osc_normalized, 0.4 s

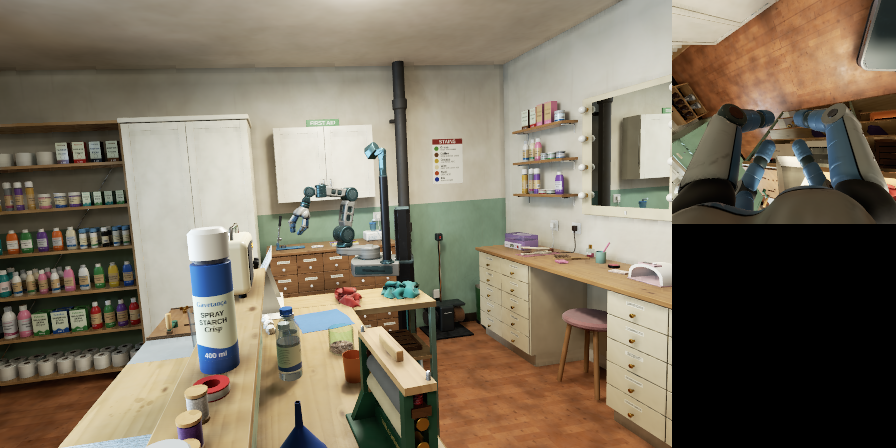R 501 162 289, 35 13 -93, -67 72 -15, 41, tips 0 -30 158, 31 0 158, 0 30 158, -31 0 157. Base. Camera -176 2499 564, 18 -98 -10, -98 -17 -6

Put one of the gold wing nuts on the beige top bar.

[0.004, 0.000, -0.001, 0.000, 0.000, 0.000, 0.48, 0.000, 0.000, 0.000, 0.000, 0.000, 0.000, 0.000, 0.000, 0.000, 0.000, 0.000, 0.000, 0.095, 0.001, 0.033]
